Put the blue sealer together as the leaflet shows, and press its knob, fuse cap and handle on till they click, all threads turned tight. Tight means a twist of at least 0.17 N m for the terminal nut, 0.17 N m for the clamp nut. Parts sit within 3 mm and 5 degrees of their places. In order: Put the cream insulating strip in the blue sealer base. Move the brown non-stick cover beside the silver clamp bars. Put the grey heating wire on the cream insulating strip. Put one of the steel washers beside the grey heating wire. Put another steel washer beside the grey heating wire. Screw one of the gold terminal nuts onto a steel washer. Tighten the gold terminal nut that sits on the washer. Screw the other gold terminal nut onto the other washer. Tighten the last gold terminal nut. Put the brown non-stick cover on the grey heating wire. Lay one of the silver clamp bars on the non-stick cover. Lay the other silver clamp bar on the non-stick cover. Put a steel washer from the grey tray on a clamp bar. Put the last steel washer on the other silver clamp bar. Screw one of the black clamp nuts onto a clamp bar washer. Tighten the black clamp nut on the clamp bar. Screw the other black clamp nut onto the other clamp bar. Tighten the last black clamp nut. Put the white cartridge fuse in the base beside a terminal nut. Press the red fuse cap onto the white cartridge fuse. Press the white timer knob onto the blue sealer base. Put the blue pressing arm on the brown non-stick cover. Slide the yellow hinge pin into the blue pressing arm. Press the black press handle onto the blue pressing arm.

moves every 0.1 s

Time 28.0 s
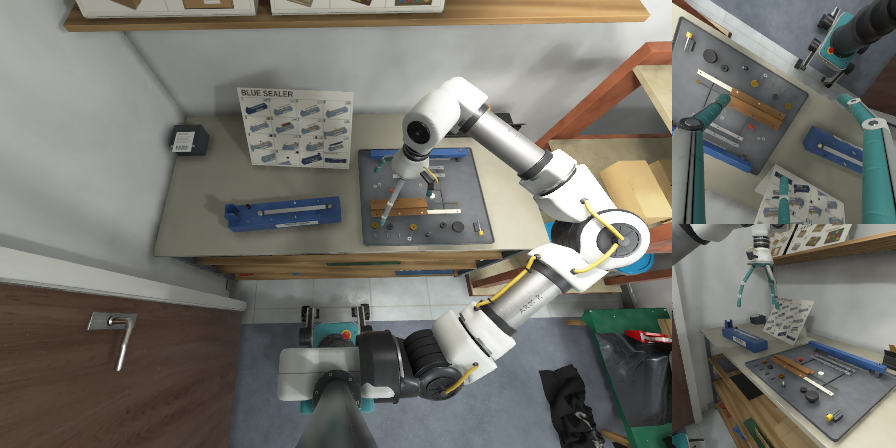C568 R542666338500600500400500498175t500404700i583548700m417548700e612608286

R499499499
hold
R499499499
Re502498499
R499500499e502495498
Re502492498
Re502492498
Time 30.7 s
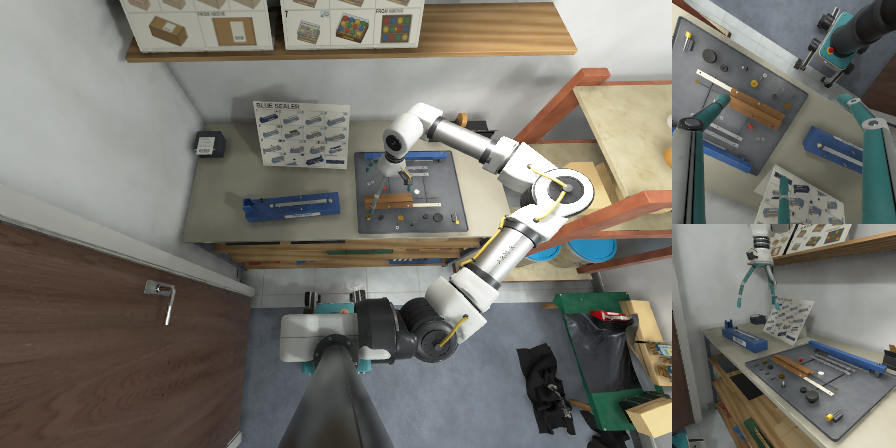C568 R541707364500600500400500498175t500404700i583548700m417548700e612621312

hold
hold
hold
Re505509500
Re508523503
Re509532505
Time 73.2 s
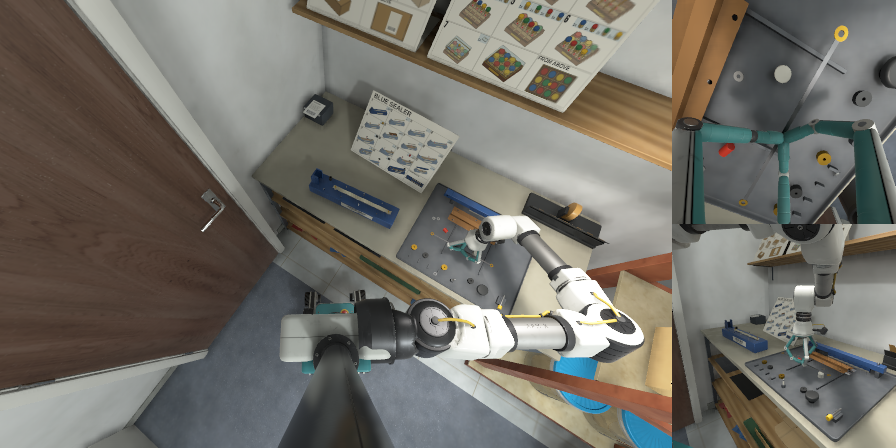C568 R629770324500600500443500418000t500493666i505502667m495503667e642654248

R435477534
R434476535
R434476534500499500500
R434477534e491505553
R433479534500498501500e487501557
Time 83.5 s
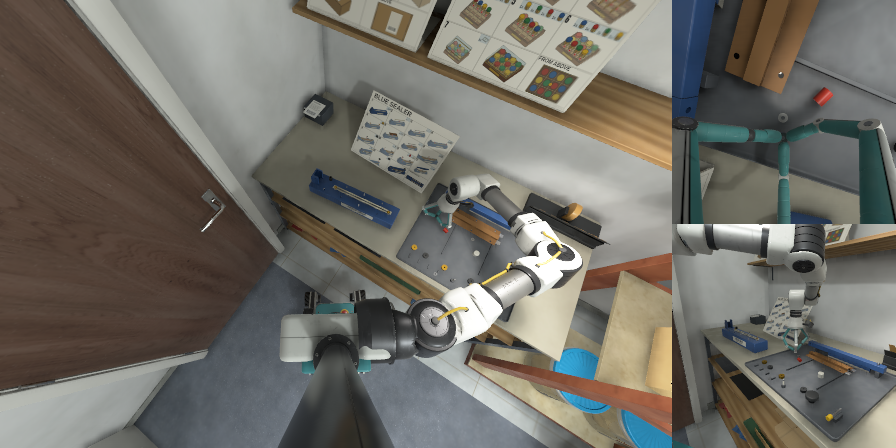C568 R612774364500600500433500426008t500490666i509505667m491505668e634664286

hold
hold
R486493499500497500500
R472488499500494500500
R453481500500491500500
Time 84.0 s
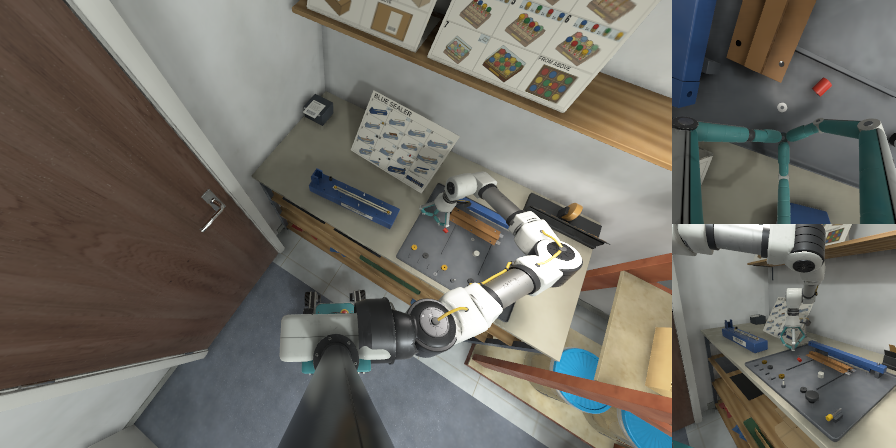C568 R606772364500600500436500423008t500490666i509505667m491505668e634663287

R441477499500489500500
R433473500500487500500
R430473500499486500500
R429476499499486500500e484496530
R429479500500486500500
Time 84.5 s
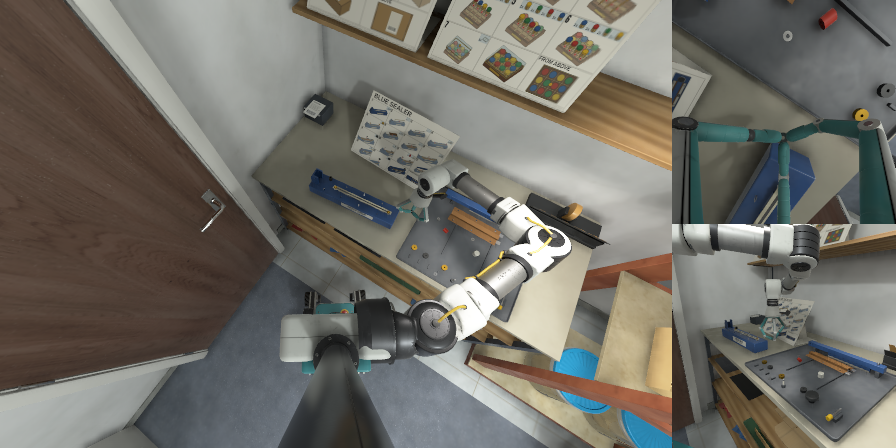C568 R578762365500600500452500412008t500490666i509505667m491505668e630662296

R433483499500487500500
R439487499500488500500
R454495499500491500500
R469501499500494500500
R484505499
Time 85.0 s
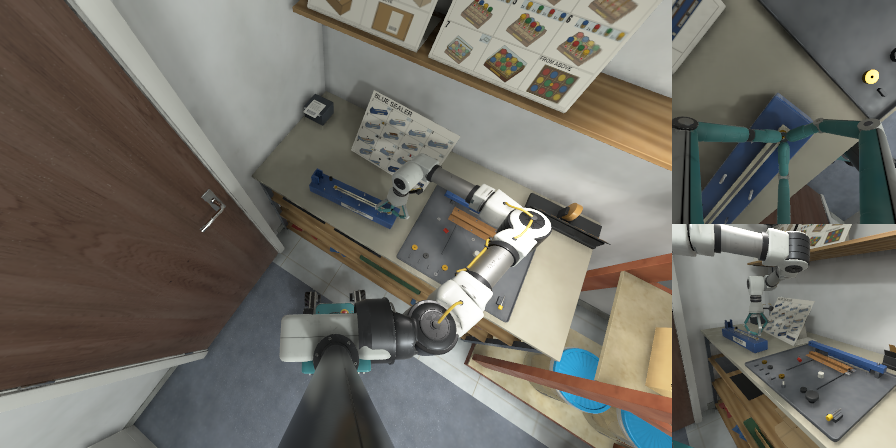C568 R557759365501600500466500406008t500490666i509505667m491505668e622662308

R492505499
hold
hold
hold
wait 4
R500502498
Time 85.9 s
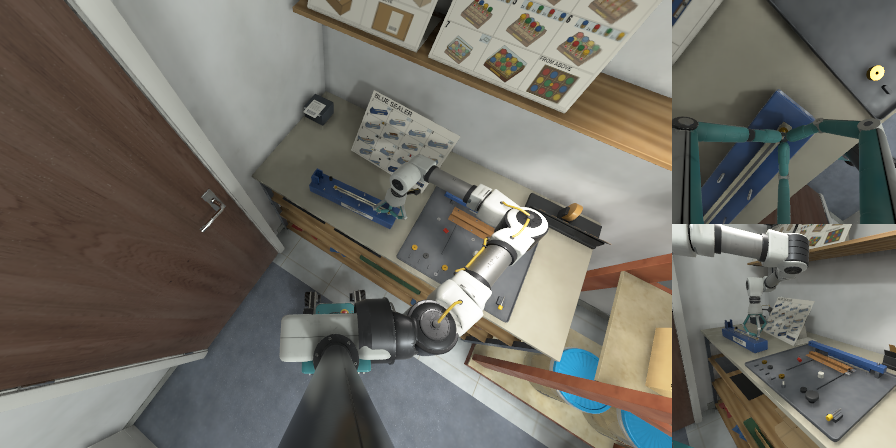C568 R556760365500600500466500406008t500490666i509505667m491505668e621663309

R500504498
R500506498
R499507499
R499507499
R499506499
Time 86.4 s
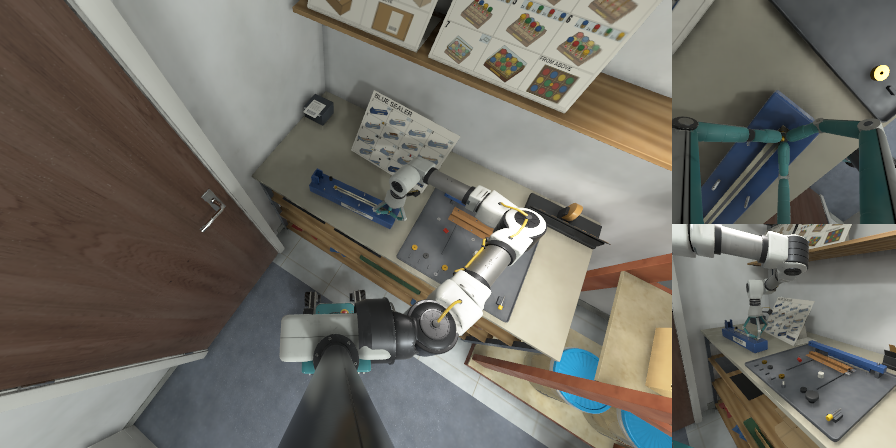C568 R557763364500600500466500406008t500490666i509505667m491505667e621664309

hold
hold
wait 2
Rt500504498i495497497m505497497
Rt500501500i499500500m501500500
Rt500499500i501500500m499500500
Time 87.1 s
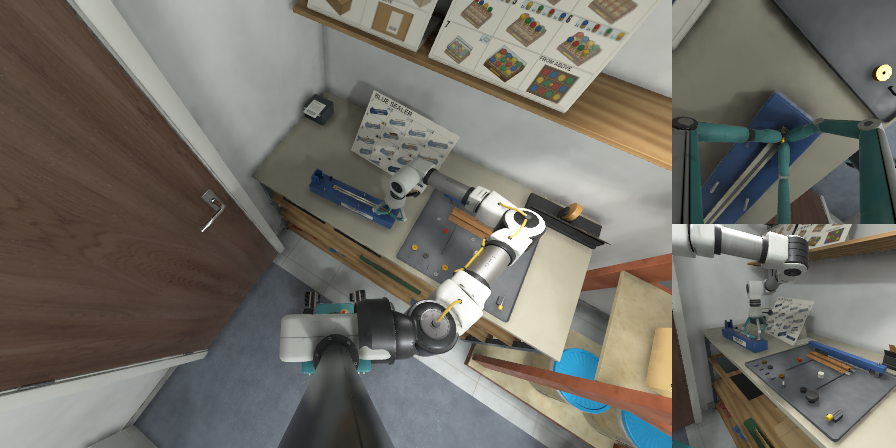C568 R557764364500600500466500406008t500489667i509505668m491505668e621665309

Rt500498500i502501500m498501500
Rt500497500i503501500m497501500
Rt500497500i503502500m496503500
hold
Rt500499501
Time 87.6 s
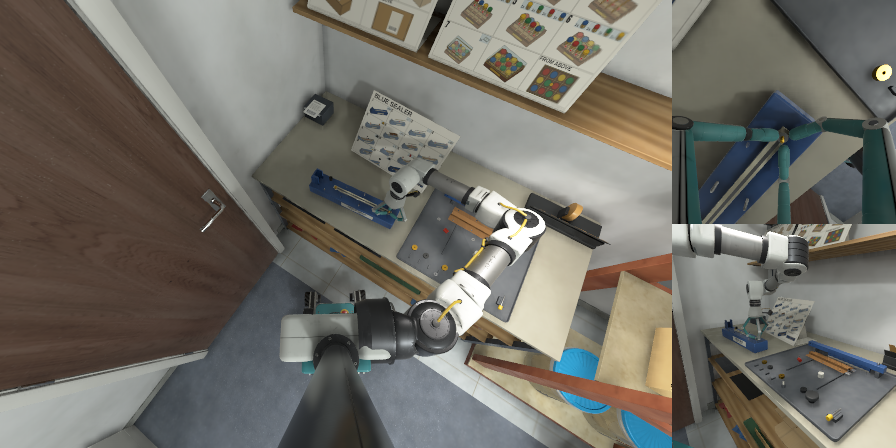C568 R557764364500600500466500406017t500486667i513507668m487508668e621665309

R499493499t500499501
R499483499
R499479499
R499484499
R499492499
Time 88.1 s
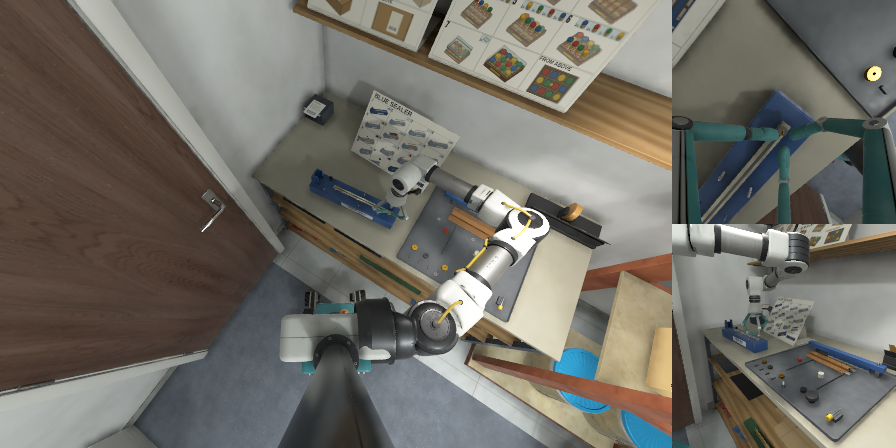C568 R557759364500600500466500406017t500485667i513507668m486508668e621663309

hold
hold
R508495499500499500500t500499500i501501500m499500500
R519494499e510493488
R538499498500499500500t500499500
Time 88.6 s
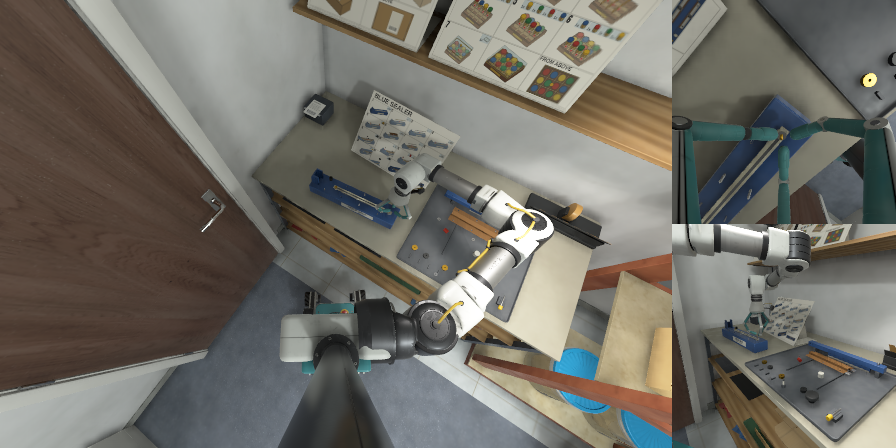C568 R561758364500600500467500406019t500484667i514508668m486508668e623662307

R552507498500498500500
R563514497
R566517498500498500500
R566517498500498499500
R566517497500498499500
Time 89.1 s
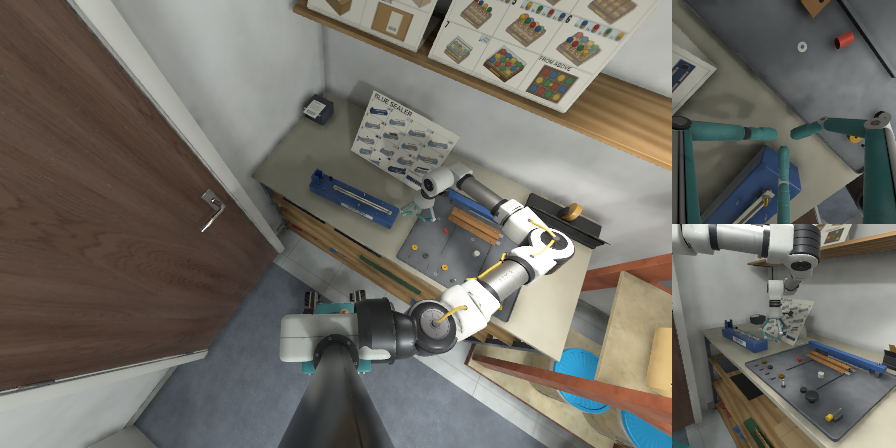C568 R587764364500600500469500405020t500484667i514508668m486508668e631662294

R566516497501498499500
R565517497501498500500
R560516498501498500500
R551515498500498500500
R535514498e502500495
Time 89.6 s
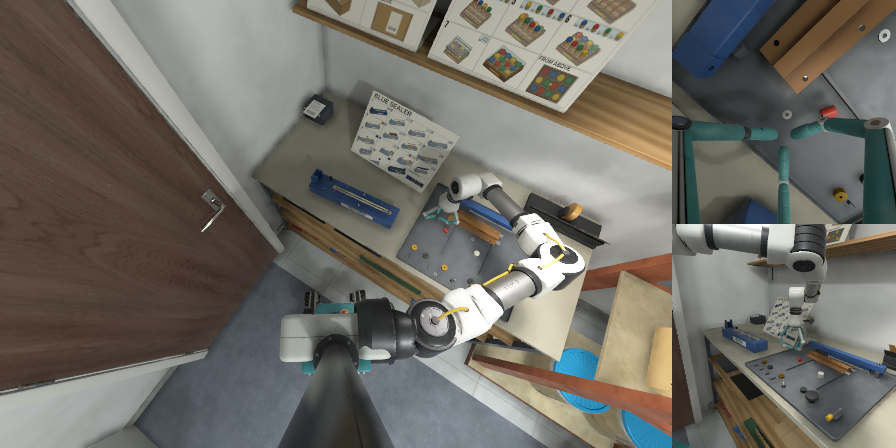C568 R613772363500600499472499404020t500484667i514508668m486508668e635663285

R521514498e500502499
R509511499
R502507499
hold
R499500499
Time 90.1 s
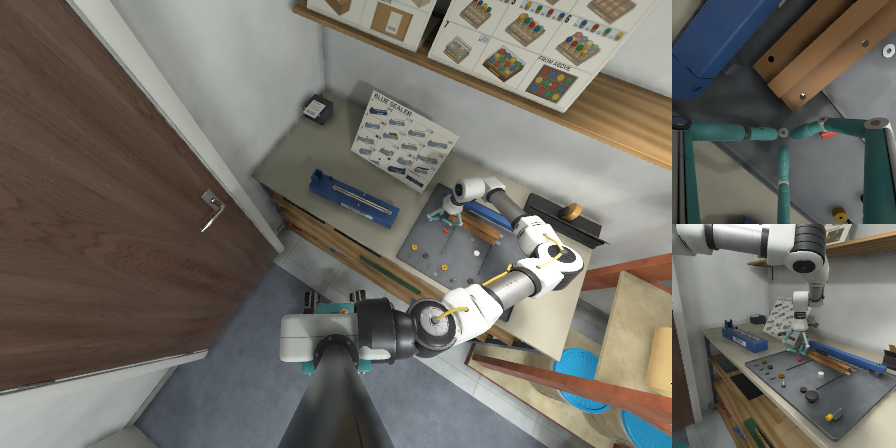C568 R617776363500600500473500404020t500484667i514508668m486508668e635664285

hold
hold
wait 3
R499506500
R498513500
R498515500
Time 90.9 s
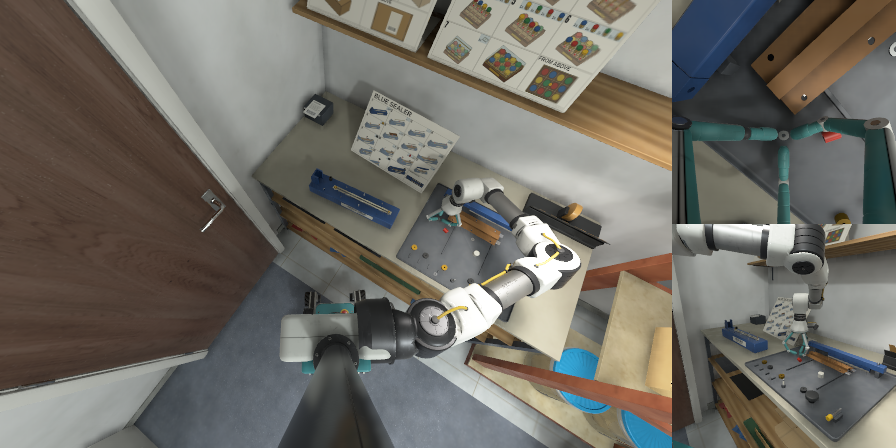C568 R617779363500600500473500404020t500484667i514508668m486508668e634665286

R499511500501499499500
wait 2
R499501498500500500500t500499501
Rm500501500
Rt500504501i496497500m505498500
hold
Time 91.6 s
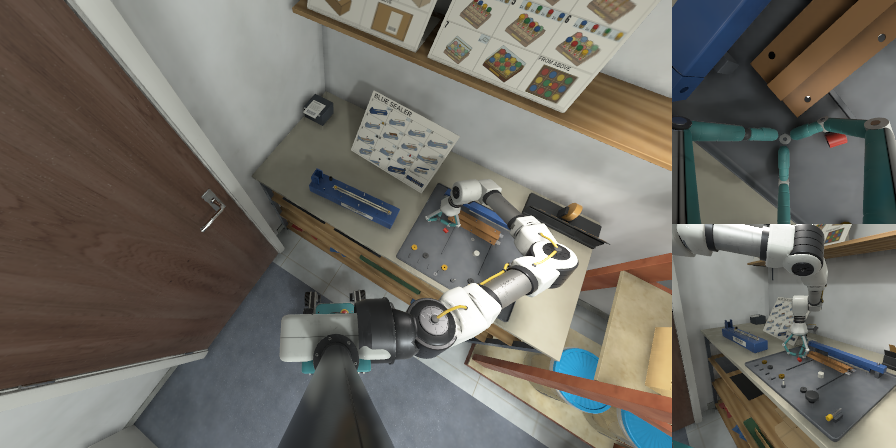C568 R617781364500600501473501404018t500485667i513508668m487508667e634666287

Rt500504501i496497500
Rt500504500i496498500m504497500
Rt500504500i496498500m504497500
Rt500504500i495498500m504497500
Rt500500501i498500499m501500499
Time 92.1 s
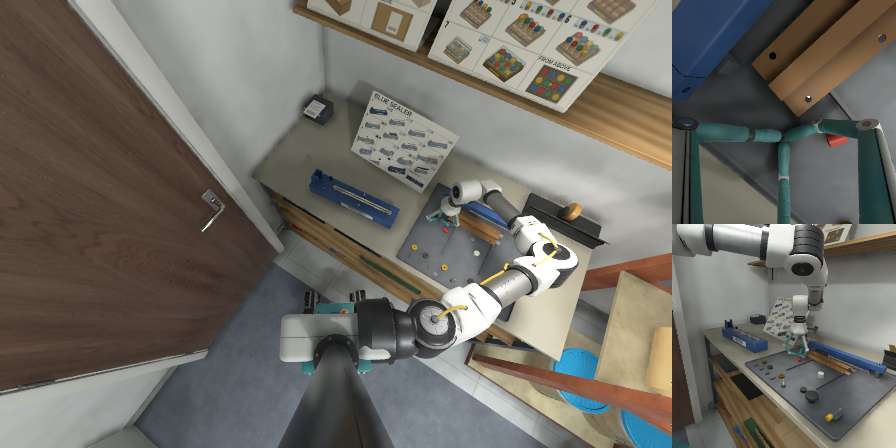C568 R617781364500600501473501404008t500489668i509504668m491505668e634666287

Rt500503498i495498497m505498497
Rt500506496i492496494m509496494
Rt500508495i490495493m510494493
R499499497i490495494
R499495497m510495494
R499487498
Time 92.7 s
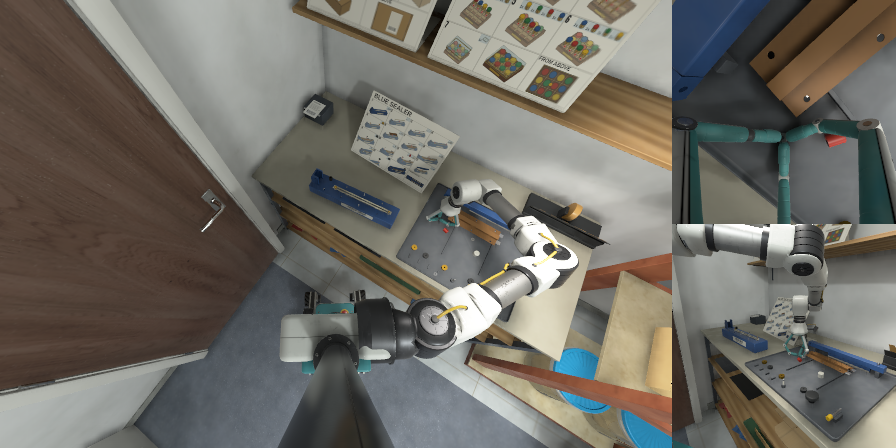C568 R617781364500600500473500404008t500489666i509505667m491505667e634666286

R499477499
R499476499
R499483499
hold
hold
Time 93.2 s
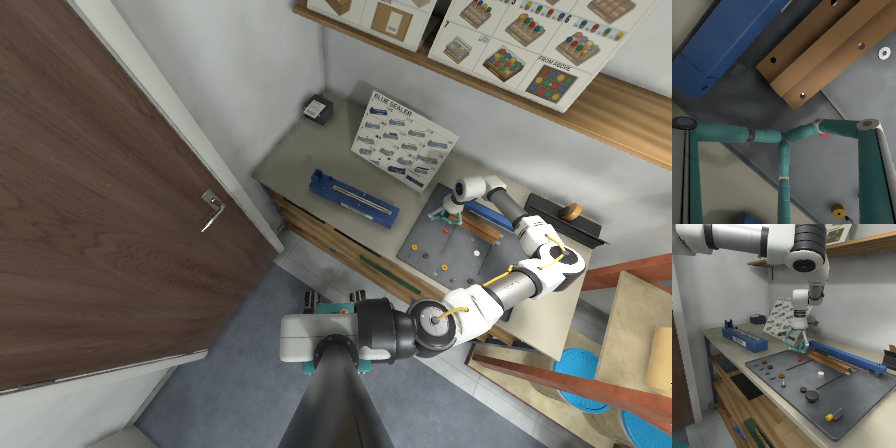C568 R617774363500600500473500404008t500489666i509505667m491505667e635664284

hold
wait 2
R486495503500501500500
R471490507500502500500
R452484512500504500500
R439480515500505500500e487498528
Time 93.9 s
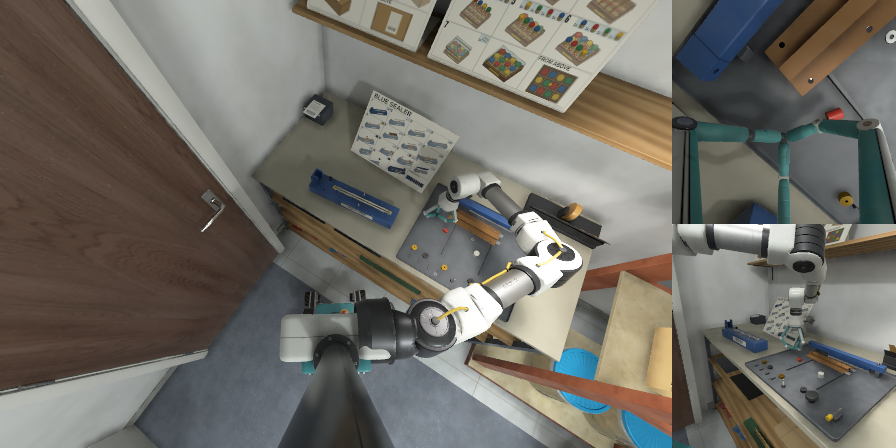C568 R611772365500600500472500404008t500489666i509505667m491505667e634664287

R431479516500505500500
R429478517500505500500
R428479517500505500500
R428480518500505500500
R428483518499505500500
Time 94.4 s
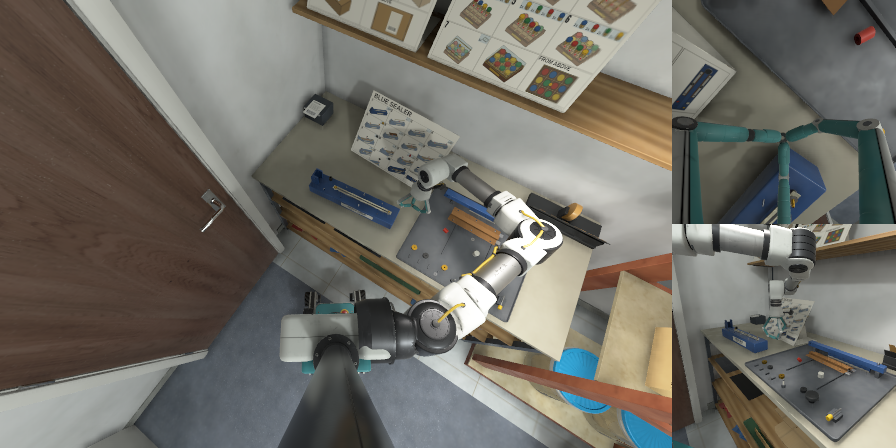C568 R579763374500600500464500407008t500489666i509505667m491505667e625663303

R428485518500506500500e466500542
R427487518500506500500e462498543
R427489518500506500500
R427491518500505500500
R427492518500505500500
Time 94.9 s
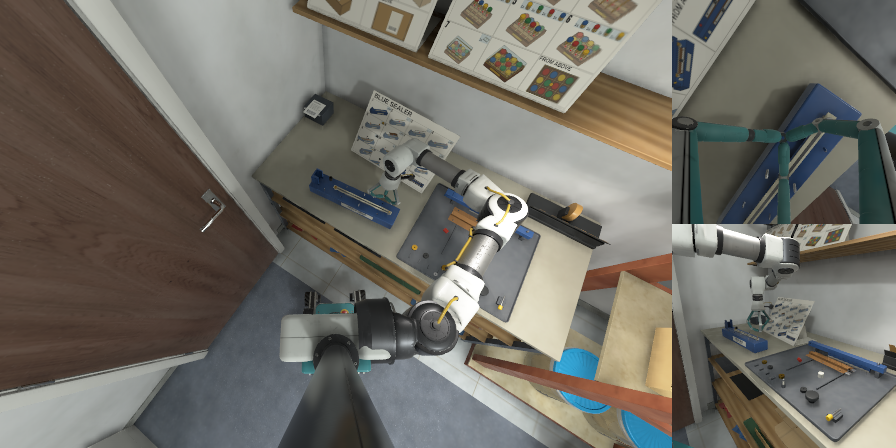C568 R549758382501600500456500410008t500489666i509505667m491505667e609663321

R426493518501505500500
R426495517501506500500
R426496518501506500500
R427498518501506500500
R431499517501505500500
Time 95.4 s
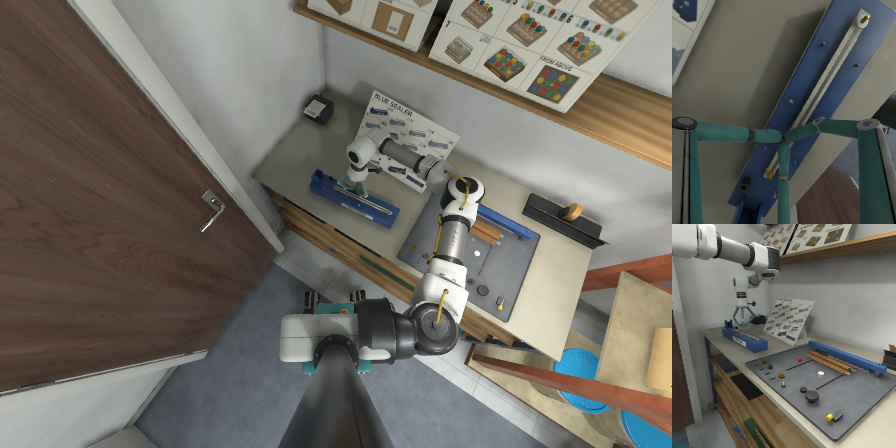C569 R518756390501600500448500414008t500489666i509505667m491505667e584665336

R438501514501504500500
R453504510501503500500
R468507507501502501500
R484508504501502501500
R494506501
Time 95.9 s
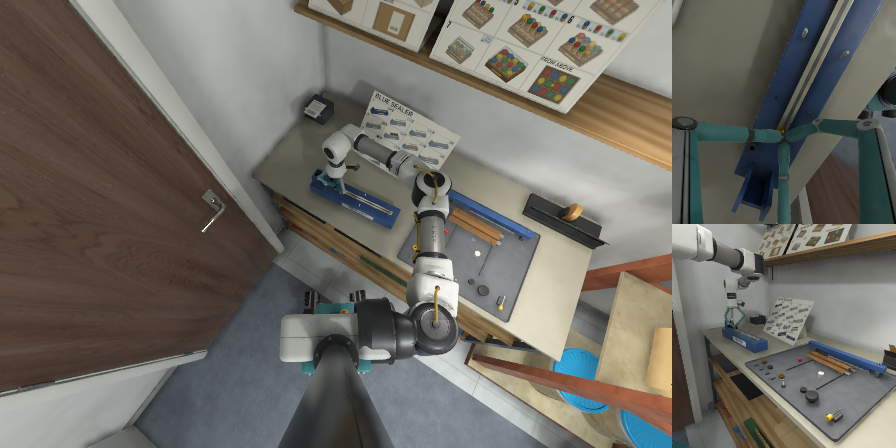C569 R500758395501600500445500417008t500489666i509505667m491505667e568667341

R498503499
Rt500507497m510494494
hold
hold
hold
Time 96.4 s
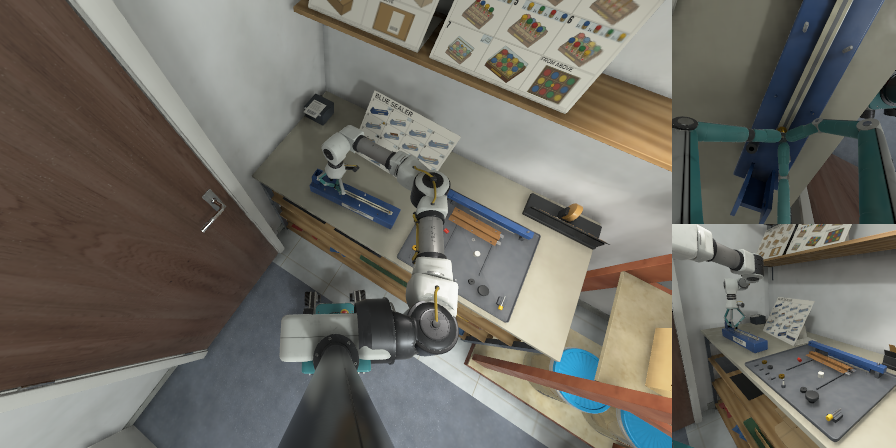C569 R499760395500600500444501417008t500489667i509504667m491505667e567668341

hold
hold
R500502499
R500504499
R500506499
R499505499
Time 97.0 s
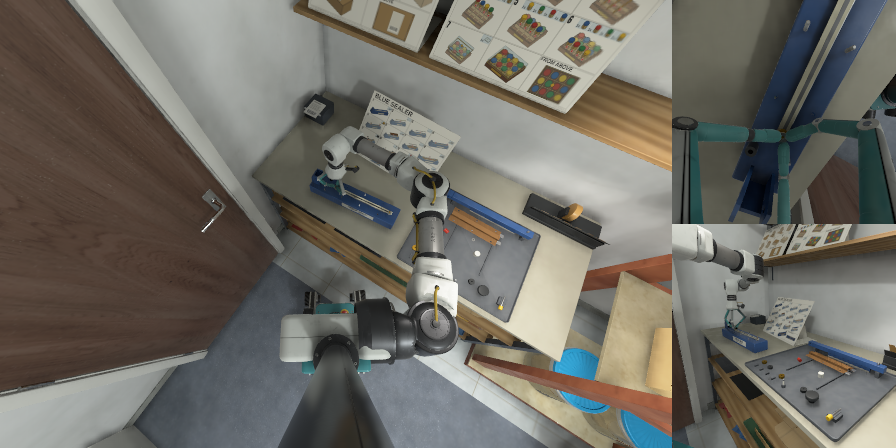C569 R499762395500600500444501417008t500489667i509504667m491505667e567669341

R499505499
R499505499
R499505499
R499504499
hold
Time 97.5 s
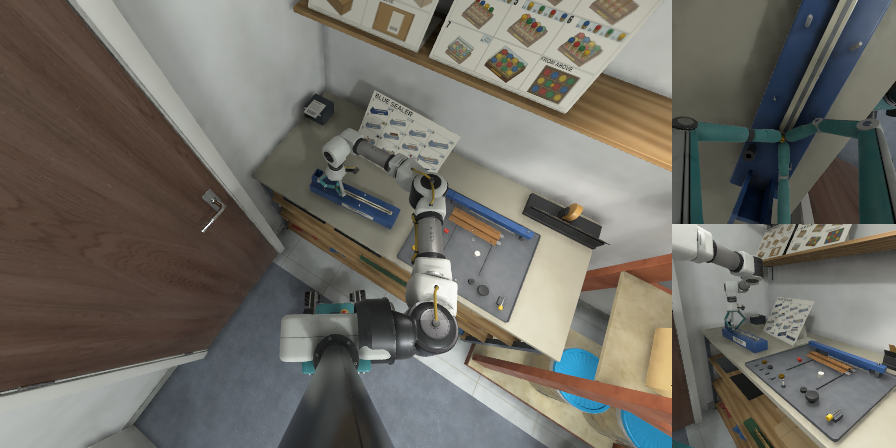C569 R499764396500600500444501417008t500489667i509504667m491505667e567670341

hold
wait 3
Rt500504498i495497497m505497497
Rt500501500i499500500m501500500
Rt500499500i501500500m499500500
Rt500498500i502501500m498501500
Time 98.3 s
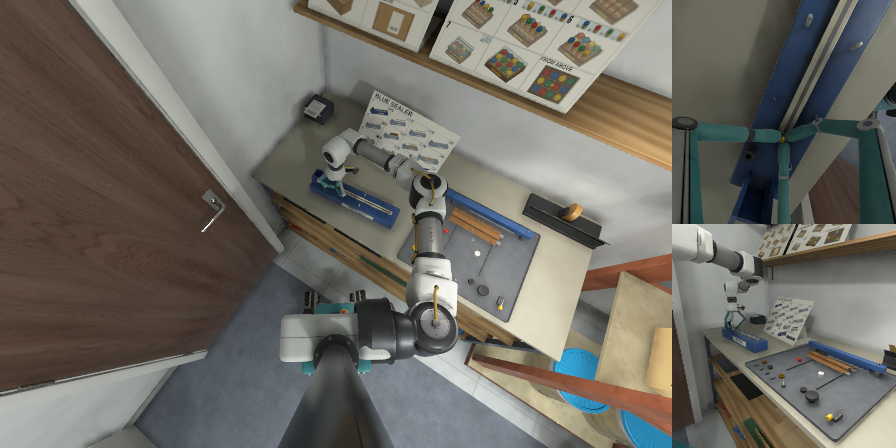C569 R499764396500600501444501417008t500489667i509505668m491505668e566670341

Rt500497500m497501500
Rt500496500i503502500m497502500
Rt500497500i503502500m497502500
Ri503502500
R499495499
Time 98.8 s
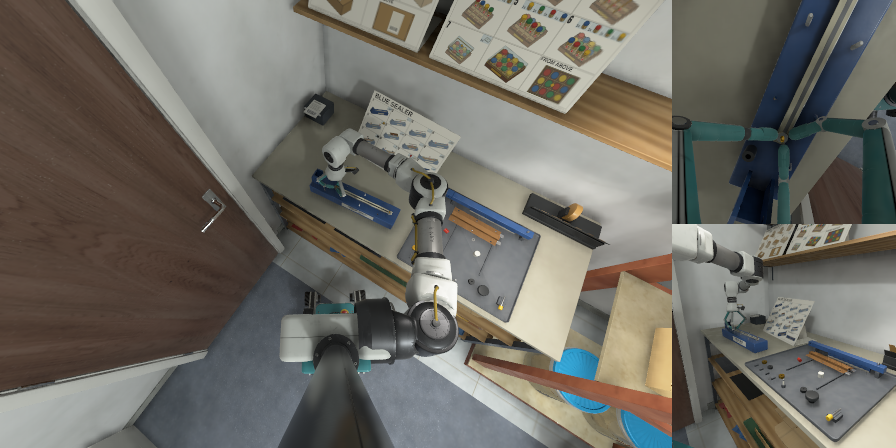C569 R499764396500600500444501417018t500484667i513507668m487507668e566670341

R499487499t500500501
R499475499
R500463499
R499453499
R499447498e503471503
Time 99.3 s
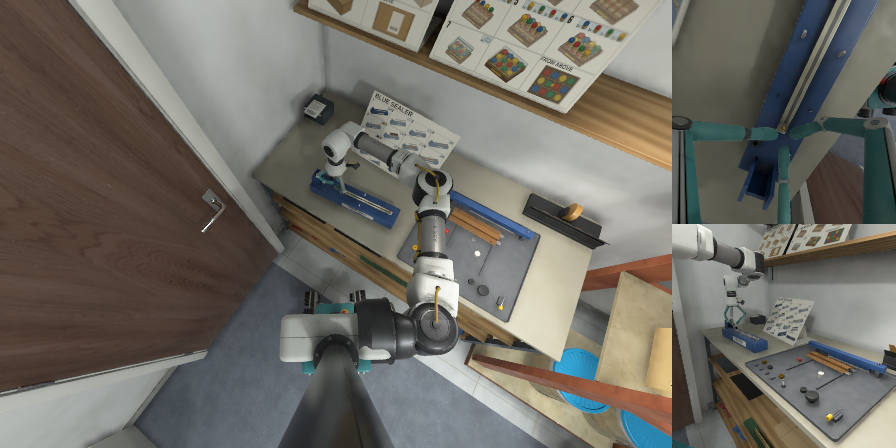C569 R499755396500600501444501417019t500484668i514507668m486507668e569665341

R499454499499500499500
R499471499
hold
R499496499
hold
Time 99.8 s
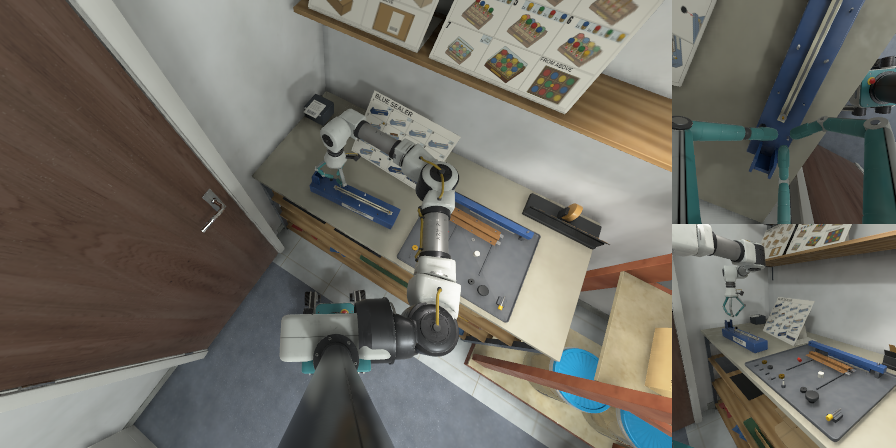C569 R499742396501600500444500417019t500484668i514508668m486507668e569658342

hold
Ri500501500m499501500
Rt500490510i507505510m492505510
Rt500465527i528517527m472517527
Rt500439530i553530531m448530531
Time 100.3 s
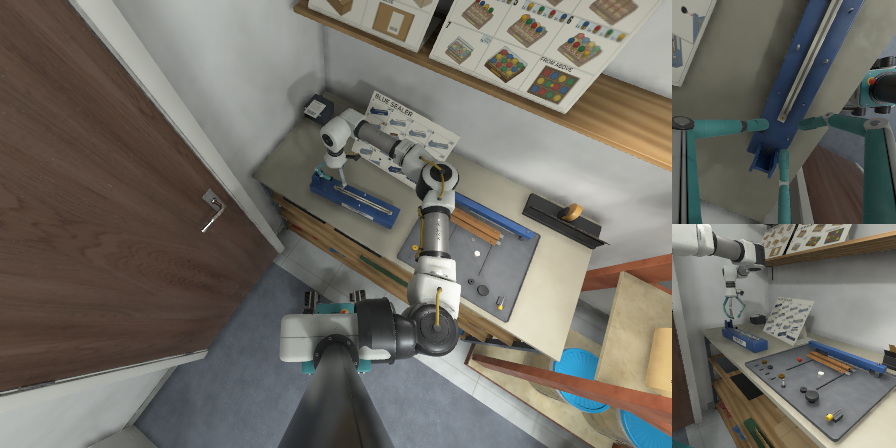C569 R499742396501600500444500417067t500458690i534520689m466520689e569658342

Rt500440518i557533518m443533518
hold
Rt500482499i516509498m484509498
hold
hold
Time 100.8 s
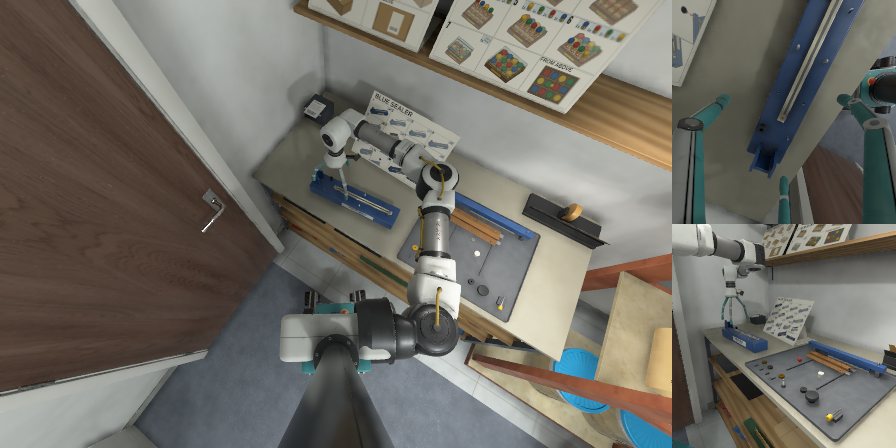C569 R499742396501600500444500417175t500404700i583548699m417548699e569658342

R508500492500489500500t500503500i497499500m503498500
R518501484500477500500t500509500i492496500m508495500
R532503474501463500500t500512500i489494500m511494500
R540503468500453500500t500511500i490494500m510494500
R545504464500447500500t500511500i490494500m510494500
